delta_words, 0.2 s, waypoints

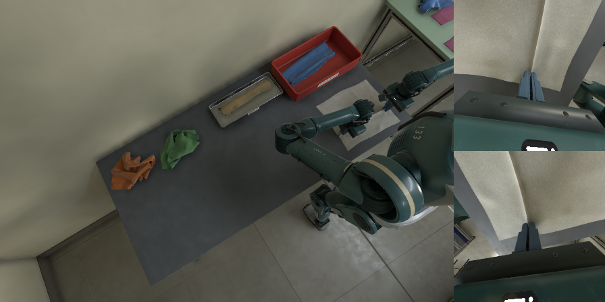R 603 1115 530, 0 100 -1, -45 0 89, 2. L 408 1115 427, 1 100 0, 44 0 -90, 2. Base. Camera 1133, -8 95 30, 100 9 0

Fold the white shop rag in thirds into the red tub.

R left 1 up 19 away 2 tipaway 0 close 1 L left 2 up 20 away 2 tipaway 0 close 1 B500500500
